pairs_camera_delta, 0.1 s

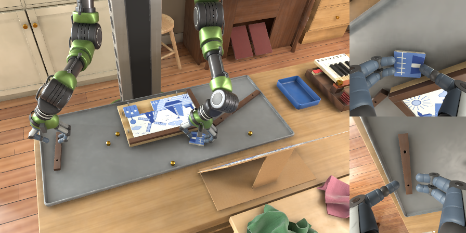R -435 90 1084, -1 67 74, 98 -14 14, 30, tips 0 -24 129, 12 23 130, -12 23 131. L 92 89 1191, -3 68 73, -98 -17 11, 45, tips 0 31 129, 12 -31 131, -12 -31 131. Base. Camera 1704, 4 -68 -73

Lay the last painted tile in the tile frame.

R: position x=+0 y=+0 z=+0 thumb thumb_x=+0 thumb_y=+0 thumb_z=+0 index index_x=+0 index_y=+0 index_z=+0 middle middle_x=+0 middle_y=+0 middle_z=+0 | L: position x=+0 y=-1 z=+0 rotation rx=+0.0 ry=+0.1 rz=-0.1 grip=-15 thumb thumb_x=+0 thumb_y=-11 thumb_z=-4 index index_x=+0 index_y=+9 index_z=-3 middle middle_x=+0 middle_y=+10 middle_z=-3 | base forward=+0 left=+0 turn_left=+0.0
